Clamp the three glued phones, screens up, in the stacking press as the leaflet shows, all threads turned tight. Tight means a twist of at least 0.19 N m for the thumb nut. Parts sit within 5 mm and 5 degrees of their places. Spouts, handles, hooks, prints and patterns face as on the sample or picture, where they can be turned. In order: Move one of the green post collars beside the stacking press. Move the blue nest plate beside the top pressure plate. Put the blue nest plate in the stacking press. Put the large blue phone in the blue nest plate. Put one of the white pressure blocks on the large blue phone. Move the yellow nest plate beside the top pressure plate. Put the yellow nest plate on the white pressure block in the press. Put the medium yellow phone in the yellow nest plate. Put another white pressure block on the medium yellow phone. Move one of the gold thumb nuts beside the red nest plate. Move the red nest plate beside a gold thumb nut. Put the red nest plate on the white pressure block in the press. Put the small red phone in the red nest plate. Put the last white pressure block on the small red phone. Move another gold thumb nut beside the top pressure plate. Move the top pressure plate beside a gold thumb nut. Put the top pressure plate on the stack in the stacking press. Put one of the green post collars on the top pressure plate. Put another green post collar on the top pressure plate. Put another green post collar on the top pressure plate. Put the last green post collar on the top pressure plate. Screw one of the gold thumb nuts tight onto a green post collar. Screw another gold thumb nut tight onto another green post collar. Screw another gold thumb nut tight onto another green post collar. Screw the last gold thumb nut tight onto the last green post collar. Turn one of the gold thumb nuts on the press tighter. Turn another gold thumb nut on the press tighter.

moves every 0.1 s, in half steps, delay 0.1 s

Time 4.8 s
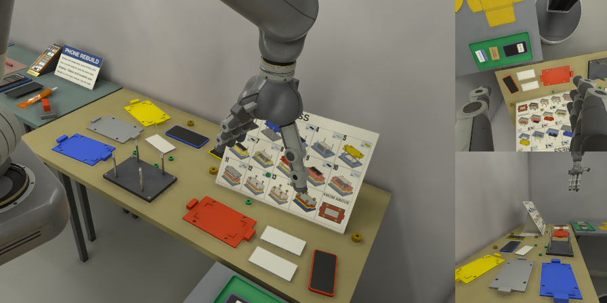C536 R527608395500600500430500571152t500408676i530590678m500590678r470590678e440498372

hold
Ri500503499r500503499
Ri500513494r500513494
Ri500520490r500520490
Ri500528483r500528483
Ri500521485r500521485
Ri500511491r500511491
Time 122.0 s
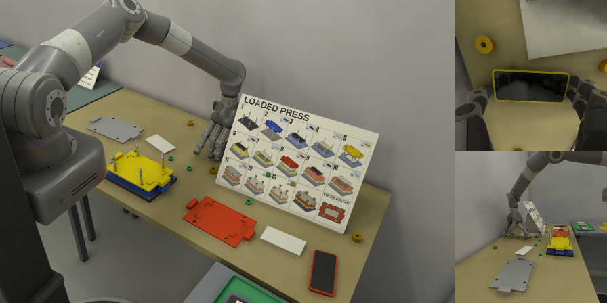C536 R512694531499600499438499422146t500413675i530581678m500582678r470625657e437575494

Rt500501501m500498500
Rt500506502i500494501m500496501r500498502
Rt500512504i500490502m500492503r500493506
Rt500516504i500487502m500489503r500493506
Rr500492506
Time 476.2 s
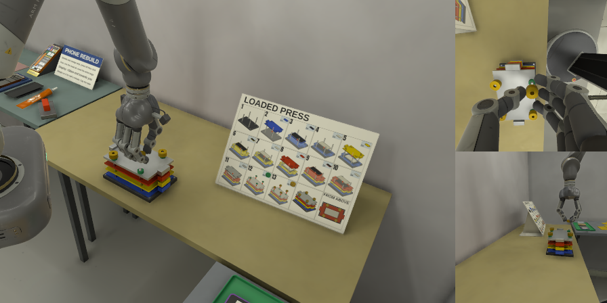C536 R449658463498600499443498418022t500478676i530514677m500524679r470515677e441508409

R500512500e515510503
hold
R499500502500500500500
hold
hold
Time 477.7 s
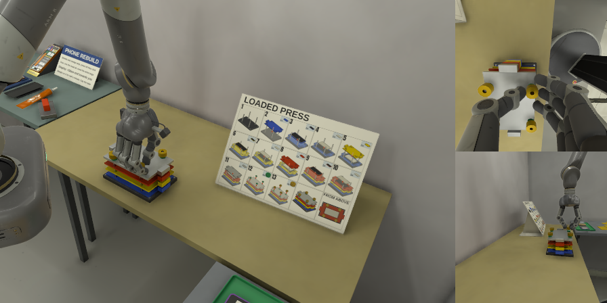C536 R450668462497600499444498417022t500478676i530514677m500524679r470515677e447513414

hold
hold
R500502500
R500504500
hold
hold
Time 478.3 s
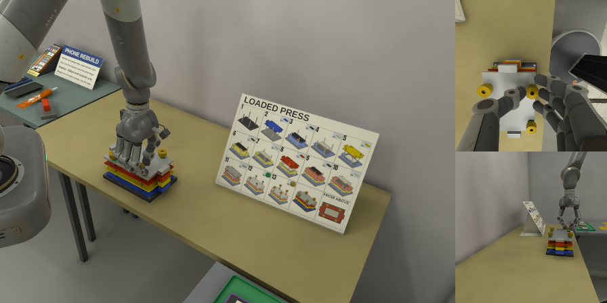C536 R450668462498600499444498417022t500478676i530514677m500524679r470515677e447514414

R500502500500518500500
R501502498500540500500
R501502498501562498500
R501502498500580500500
R501502498500594500500
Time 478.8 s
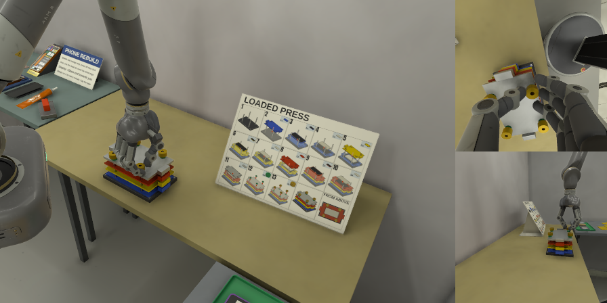C536 R450669462498600500414498449022t500478676i530514677m500524679r470515677e443512416

R502502497500602500500
R500502497500606500500
R500502497500606500500e461494524
R500502497500606500500
R500502497500606500500
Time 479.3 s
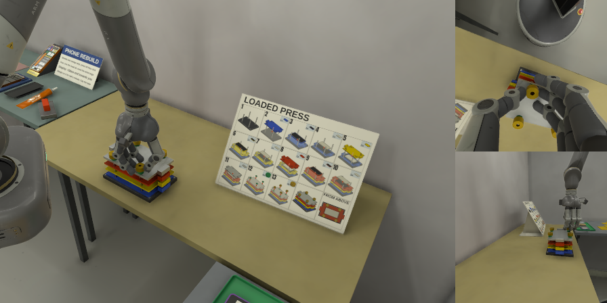C536 R450669461499600502410498543022t500478676i530514677m500524679r470515677e434510421

R500502497500606500500
R500502497498606499500
R498502499498606499500
R498502499500606500500
R500502500500606500500
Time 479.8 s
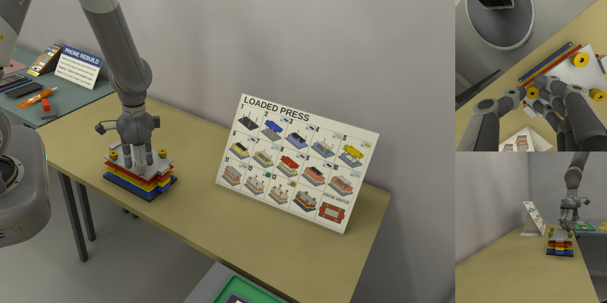C536 R449669461501600502488498599022t500479676i530514677m500524679r470515677e424510426

R500502500500606500500
R500502500500606500500e452508527
R500502500500606500500
R500502500498604499500
R502502501498606499500
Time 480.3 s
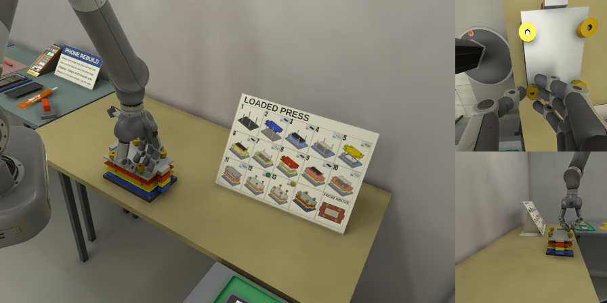C536 R448669462502600500577498564022t500479676i530514677m500524679r470515677e412512433

R502502501500606500500
R502502501500604500500
R502502501500604500500
R502502501498606499500
R503502500498606499500
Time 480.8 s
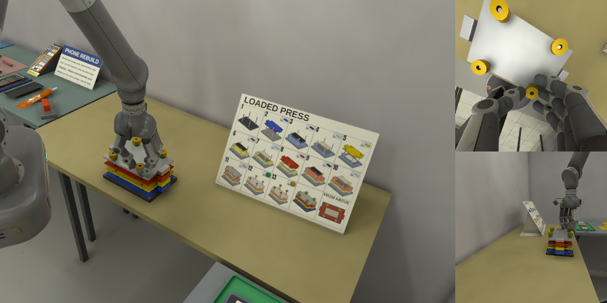C536 R449669462501600498595498469022t500478676i530514677m500524678r470515677e401516440

R503502500501604498500
R503502500501604498500e453530528
R503502500500606500500
R503502500500604500500
R503502500500604500500
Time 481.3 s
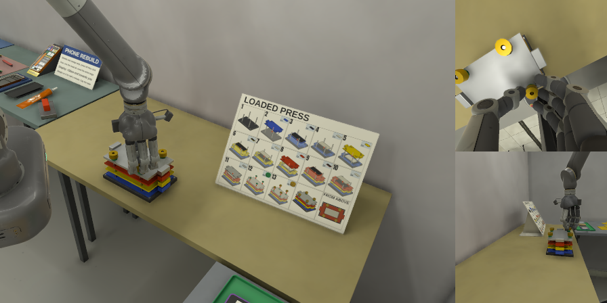C536 R449669463499600498525498403022t500478676i530514677m500523678r470515677e389524447

R503502500500598500500
R503502500500588500500
R503502500500568500500
R503502500500548500500
R503502500500526500500e487516508
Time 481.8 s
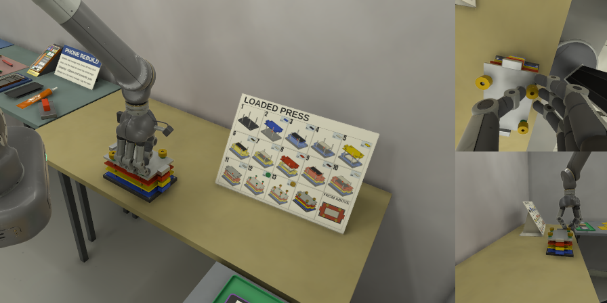C536 R450669463498600499454498411022t500478676i530514677m500524679r470515677e381531452

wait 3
Rt500502499m500496499
Rt500501500m500499500
Rt500498500i500502500m500501500r500502500
Rt500497500i500503500m500502500r500503500
Rt500495500i500505500m500504500r500505500
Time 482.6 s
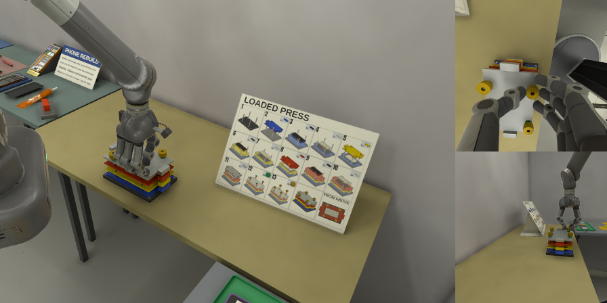C536 R450669463498600499451498413026t500477676i530516677m500526679r470517677e380532452

Rt500494500i500509501m500505500r500508501
Ri500508501m500503500r500508501
Ri500506501m500499500
Ri500504500m500497499
Ri500502500m500497499r500502500
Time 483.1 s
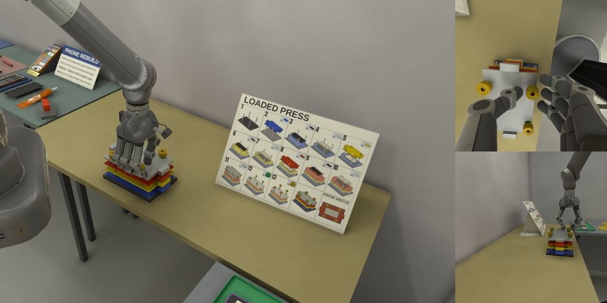C536 R450669463498600499451498413033t500471676i530526678m500528678r470525678e380532452

hold
hold
R500500500500490500500m500499500
R500500500500472500500
R498500499500450500500
R497500500500430500500
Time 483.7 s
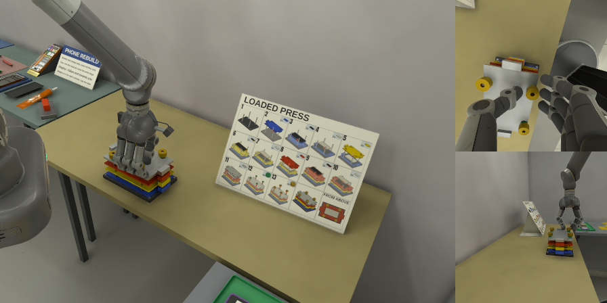C536 R450669463498600498470498405032t500471676i530526678m500527678r470527678e382530451

R497500500500414500500
R496498499500402500500
R497498498500398500500
R497500498499396502500
R497500498499396502500
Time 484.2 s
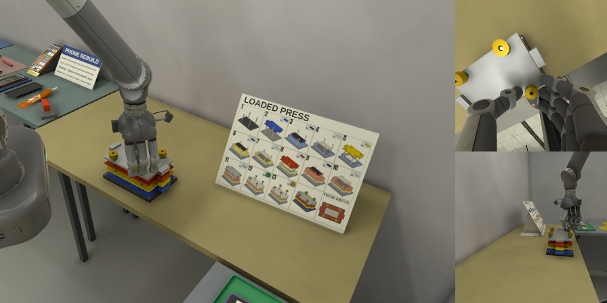C536 R449669462500600497558498419032t500471676i530526678m500527678r470527678e393521445

R498500496499396502500e539476479
R499500494499396502500
R501500496499396502500
R502500497500396500500
R503500495500396500500
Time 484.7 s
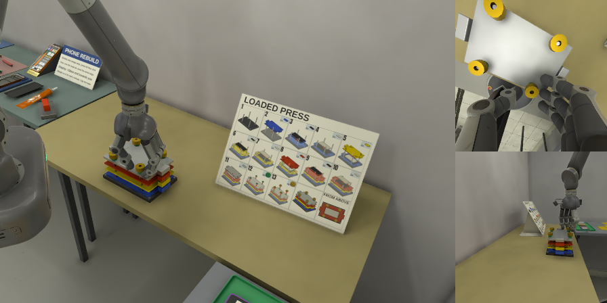C536 R449669461502600498600498505032t500471676i530526678m500527678r470527678e405515438

R505498496499396502500
R506498499499396502500
R506500499499398502500e534492482
R506500499498396499500
R505500503498396499500
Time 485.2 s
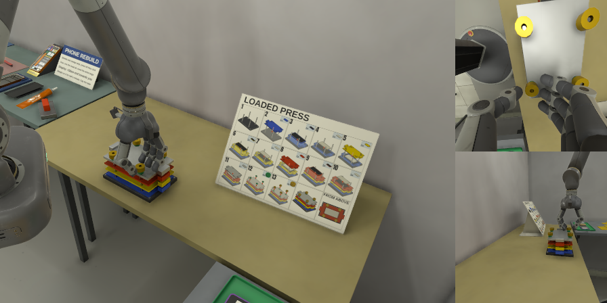C536 R450669461503600499549499587032t500471676i530526678m500527678r470527678e415512432

R504500505498396499500
R505500506500398500500
R503500507500396500500
R500500507500396500500
R497500508500398500500
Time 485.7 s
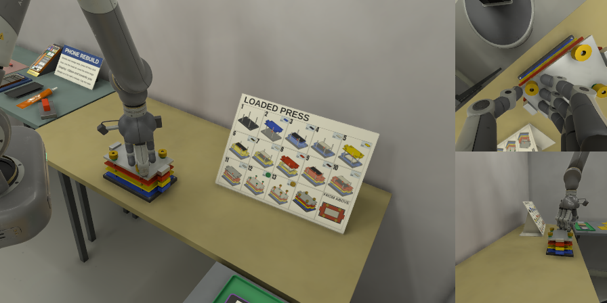C536 R451669463503600502453500588032t500471676i530526678m500527678r470527678e426511426

R497500508500398500500
R495500507500396500500
R492500504500396500500
R491500503500396500500e533504481
R490500500500396500500e534506480
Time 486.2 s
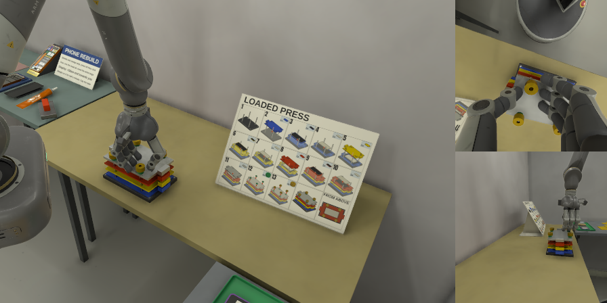C536 R449669465500600504400500508032t500471676i530526678m500527678r470527678e436511420

R490500498502396501500e538506477
R491502496502402501500t500506499i500496500m500495500r500495500e538508477
R493502495502408501500
R493500495500422500500t500505500i500496500m500495500r500495500
R495500497500442500500t500504500i500496500m500495500r500495500
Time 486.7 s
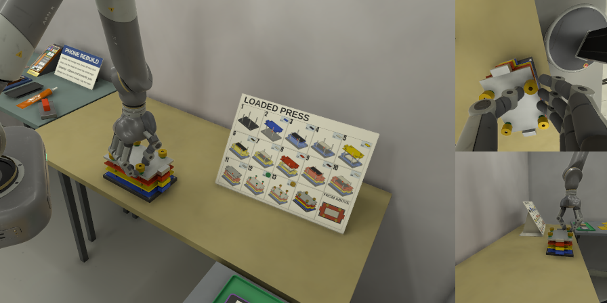C536 R447669464497600503431500427023t500476676i530522678m500522678r470522678e446513414

R497500498500464500500t500504500i500496500m500495500r500495500
R498500499500486500500t500499500i500496500m500495500r500495500
Ri500496500m500495500r500495500
R500500497500500500500i500496500m500500499r500495500
Ri500496501m500501500r500495500
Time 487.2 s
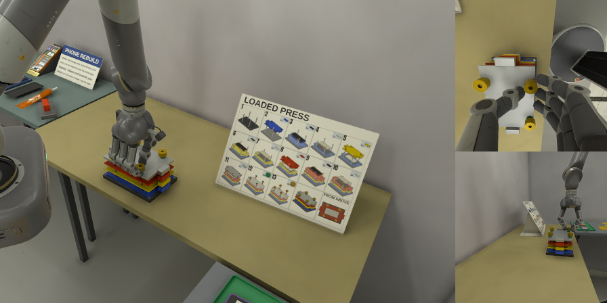C536 R446669463496600503444500417019t500475676i530517678m500517678r470515678e447514413

Ri500496500r500495500
Ri500495500r500495500
Ri500495500r500495500
R502500501500510500500t500501500i500499500m500499500r500499500
R502500504500528500500t500511497i500496498m500494498r500496498
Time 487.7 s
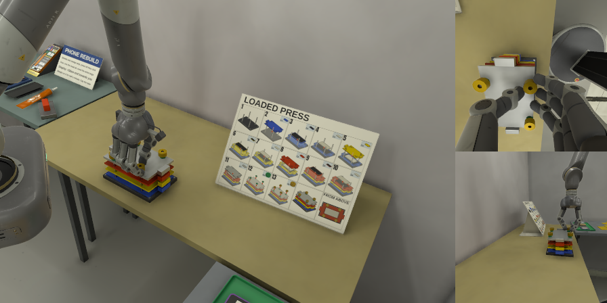C536 R447669463496600503442500419020t500475676i530512679m500519678r470508678e447514414

R504500505500550500500t500518493i500492496m500490496r500493496
R505500506500570500500t500524489i500488494m500486494r500489494
R507498505500586500500t500524488i500486493m500485494r500490495
R508498503500598500500t500524488m500484494
R509498501500604500500t500524489i500485494
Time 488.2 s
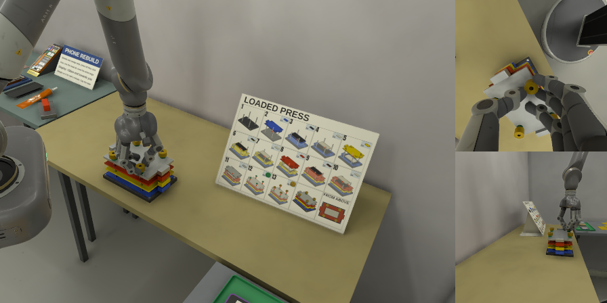C536 R448670465498600504403500475013t500480674i530511677m500517678r470497672e441512418

R508496499501604498500m500484494e450490526
R509496497501604498500r500499500
R508498496500606500500
R507498493500606500500
R506496492500604497500
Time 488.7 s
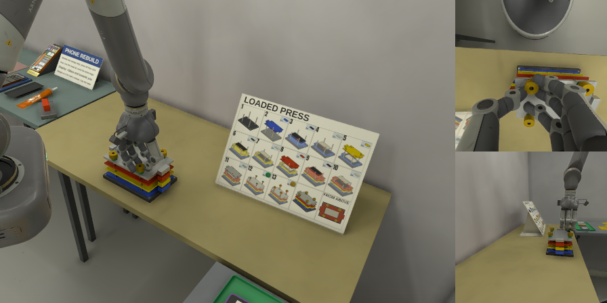C536 R451670464502600504421499561013t500481674i530512678m500517678r470496672e432511423

R504496491498604499500
R504498491498604499500
R502498490498606499500e449504528
R500498490500604497500i500484493m500483493
R499498492500604497500
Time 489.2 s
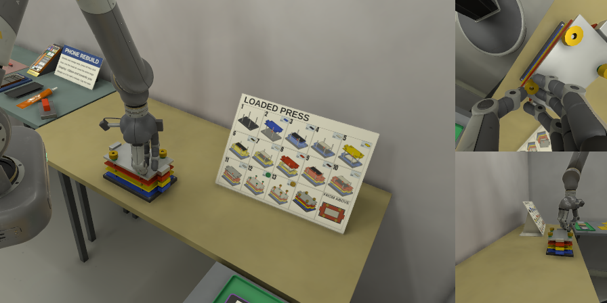C536 R452670461505600499518500598013t500481674i530512678m500517678r470495672e419512431

R497498491500604500500
R496498492500604500500
R495498494498604499500
R493498495498604499500
R493498495500604500500e457514524
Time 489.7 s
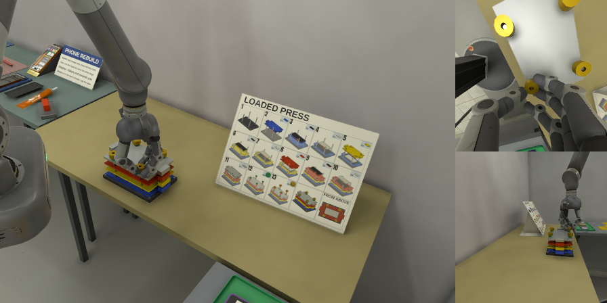C536 R450670459502600495593500538013t500481674i530512678m500517678r470495672e409514437

R492498497500604500500
R493498500499604502500
R493498500499604502500
R493498503500604500500
R495498504500606500500
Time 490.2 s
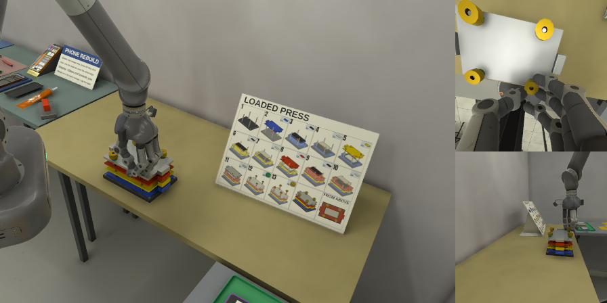C536 R447670460497600496582500443013t500481674i530512678m500517678r470495672e398519443

R497496505500606500500
R497498505500604500500e458526522
R498498506500604500500
R501496506500600500500
R502498504502592501500
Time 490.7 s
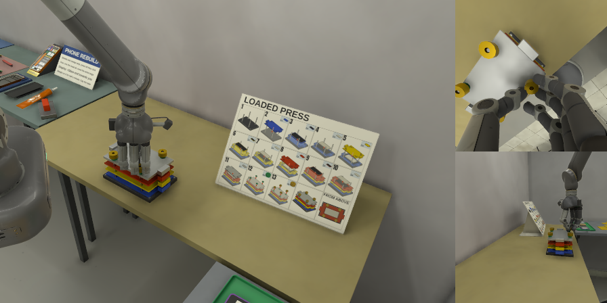C536 R446670462495600500497500400013t500481674i530512678m500517678r470495672e386526449

R502498504502578501500
R503496502500560500500
R503496500500538500500
R501498498500516500500
hold
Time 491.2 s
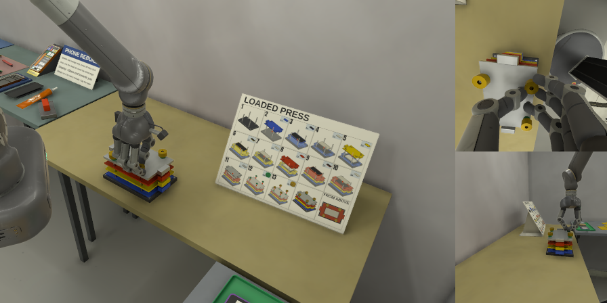C536 R446670464496600502451500413013t500481674i530512678m500517678r470495672e381530451

R501496496
hold
Rt500512495i500491496m500491497
Rt500501500i500499500m500499500
Rt500499500i500501500m500501500r500502500
Rt500498500i500503500m500503500r500503501
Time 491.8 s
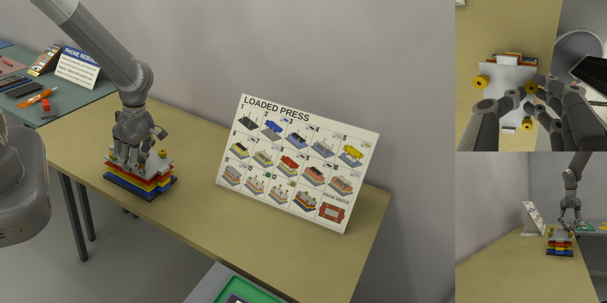C536 R446670463496600502451500413017t500478675i530513678m500519678r470496672e381530451

Rt500498499i500504499m500504499r500505500
Rt500492500i500513500m500508500r500515503
Rt500490500i500513500r500524504
Rt500491500i500509500m500504500r500522504
Rt500498500m500501500r500515503
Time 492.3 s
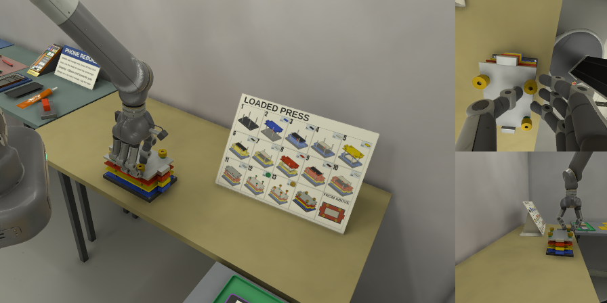C536 R446670463496600502451500413034t500469675i530526678m500526678r470518676e381530451

Rt500503500i500501500r500508502
hold
Rr500503501
R500500500500490500500
R500500497500472500500e507496497
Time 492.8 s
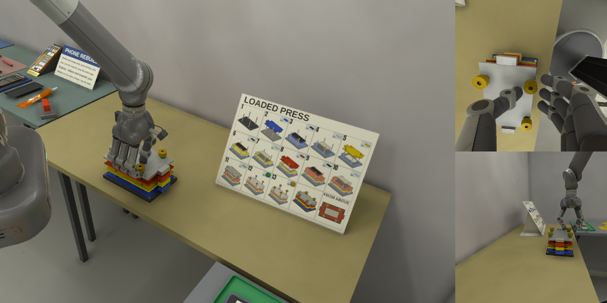C536 R446670463496600502454500411031t500471675i530526678m500526678r470526678e382529451

R499500494500450500500
R499500492500430500500
R501500491500414500500
R502500490500402500500
R502498490500396500500
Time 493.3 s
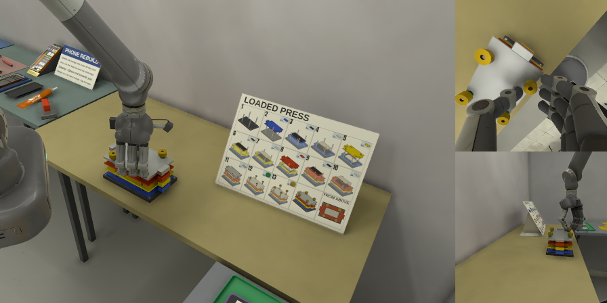C536 R446670461495600499522500402031t500472675i530526678m500526678r470526678e390523447

R504498491500396500500
R507500493499396502500
R509500494499396502500
R509500497500396500500e531484483
R509498497500396500500
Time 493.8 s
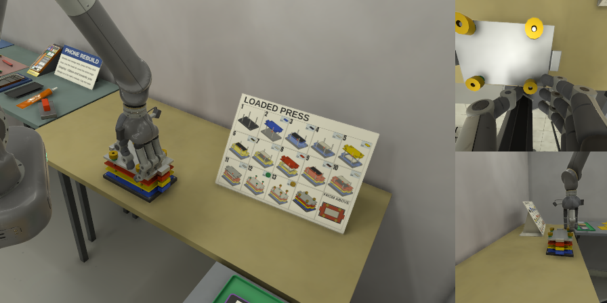C536 R449670459498600495594500466031t500472675i530526678m500526678r470526678e401517441

R508498499500396500500
R510500502500396500500
R510500502500396500500
R508500506500398500500
R507500507500398500500
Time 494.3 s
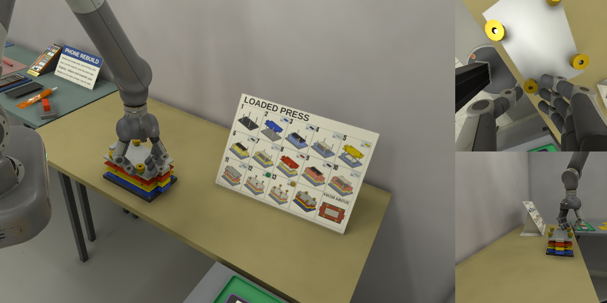C536 R451670460503600496579500561031t500472675i530526678m500526678r470526678e411513435

R507500507500396500500
R504500508500396500500
R500498510500396500500
R499498509500396500500
R499500509500396500500e531496483
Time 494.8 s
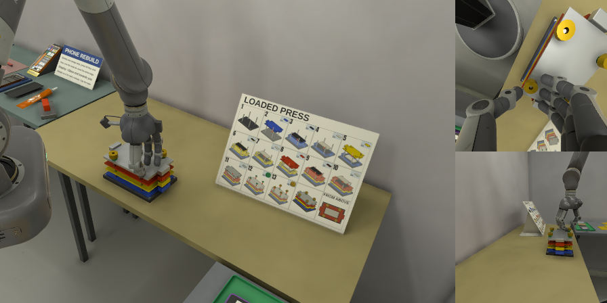C536 R452670462505600500491500600031t500472675i530526678m500526678r470526678e422511429

R496500509500396500500e533498484
R494500508500398500500e538500480
R493500507500398500500e540500477
R492500504500396500500e542502475
R491500503500396500500e542504475
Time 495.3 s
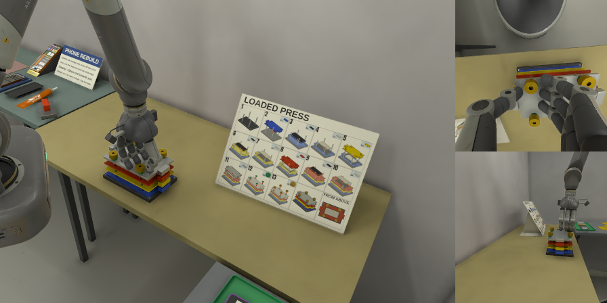C536 R450670465503600504412500547031t500472675i530526678m500526678r470526678e431511424

R489500502499396502500e542506475
R488500499499396502500
R491500496500396500500
R492500494500402500500t500504500i500496500m500495500r500495500
R492500494500408500500
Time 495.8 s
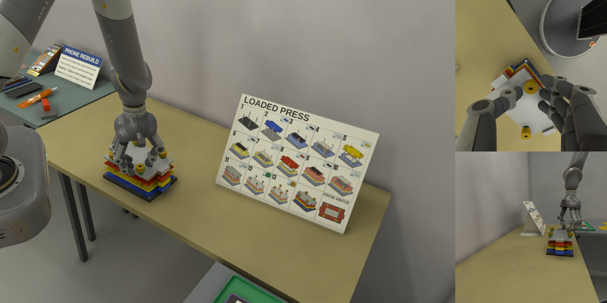C536 R448670464498600504412500452030t500472675i530526678m500526678r470526678e442513417

R493500495502422501500m500495500r500495500
R496502495500442503500t500504500i500496500m500495500r500495500
R498500496500464500500i500496500m500495500r500495500
R500500500500484500500t500499500m500495500r500495500
Ri500496500m500499500r500495500
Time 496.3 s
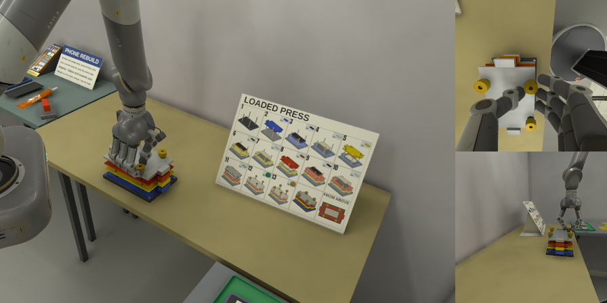C536 R447670463496600503444500417019t500476675i530520678m500519678r470518678e448514413

Ri500496501m500501500r500495500
Rr500495500
Ri500495500r500495500
Rt500499501i500494500r500495500
Ri500494500r500495500
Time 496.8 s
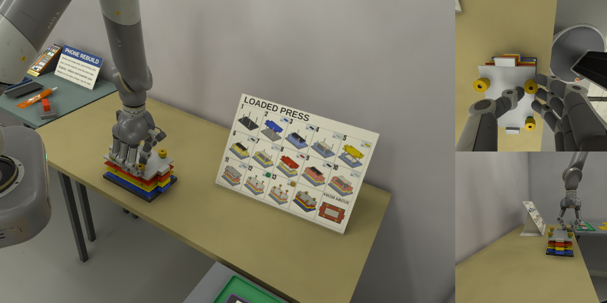C536 R447670463496600503444500417021t500475675i530514678m500519678r470511678e448514413

R500500500500504500500i500499500m500499500r500499500
R500500500500518500500t500511496i500495497m500494498r500496498
R502500504500538500500t500521491i500490494m500488495r500491495
R504500505500560500500t500528487i500486493m500485494r500487493
R507498505500580500500t500524489r500490495
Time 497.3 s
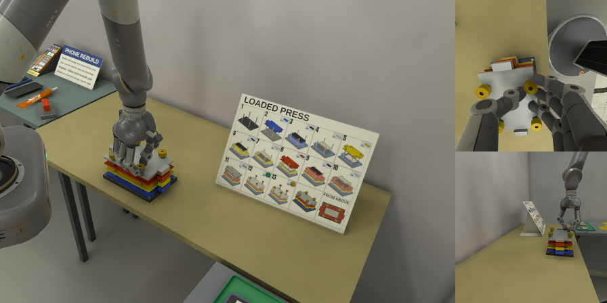C536 R447670464496600504423500436014t500480674i530510677m500517677r470501674e446514415

R508496503500594500500i500486495m500484495e456488525
R508498503500602500500i500486494m500484494e451488529
R509498501500604497500r500499500e453490526
R508498499500604497500e454492524
R509498497501606498500
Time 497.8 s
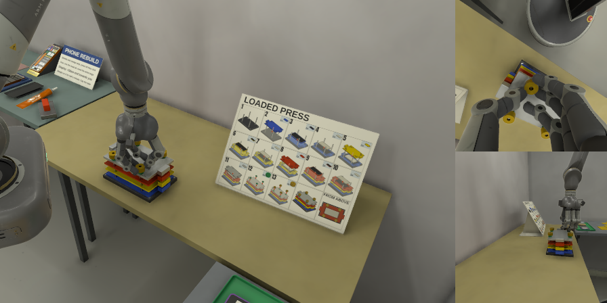C536 R450670465501600505403500525013t500480674i530511677m500517678r470495671e435512422

R509498494500604500500
R507498493500604500500
R507498493498604499500
R506496492498604499500
R504498491500604497500e450502526
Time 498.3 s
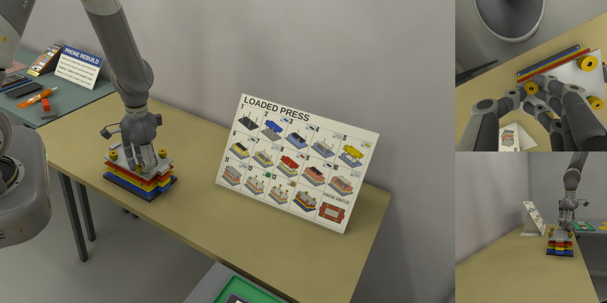C536 R452670463504600502468500595013t500480674i530511677m500517678r470495671e425511428

R502498490500604497500e450504526
R500496490498604499500e456504525
R498498489500604500500e458506525
R497498491500604500500
R494496491500604500500
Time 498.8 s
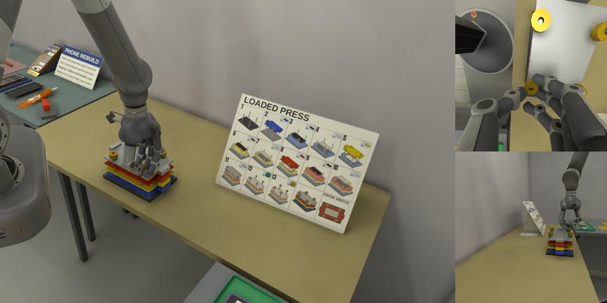C536 R452670460504600498555500583013t500480674i530511677m500517678r470495671e416512433

R494498491498604499500
R493498493497604500500
R493496495500604500500
R492498497500604500500
R491498499500604500500e458518522
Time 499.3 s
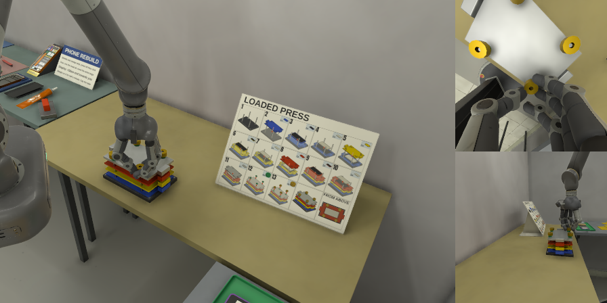C536 R449670459500600495599500489013t500480674i530510677m500517678r470495671e403516440

R492498501500604500500e458520522
R493496503500604500500t500522490m500483493
R495498504502604501500
R497498505502606501500
R498496506500604500500e456526521
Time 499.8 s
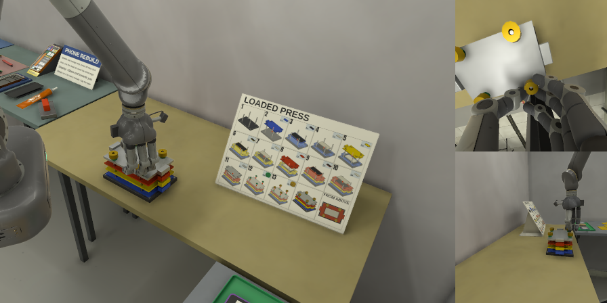C536 R447670460496600498553500415013t500480674i530510677m500517678r470495671e394521445

R498498506500604500500
R500498507500598500500
R501496506502588501500
R502496504502568501500
R502498501500548500500
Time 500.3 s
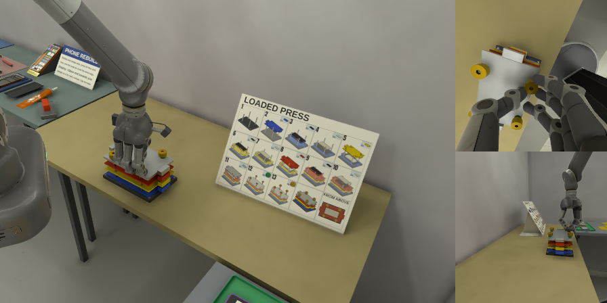C536 R446670463495600502462500408013t500480674i530510677m500517678r470495671e383529451

R503496500500526500500
R501496498
hold
R500496497501500498500
hold
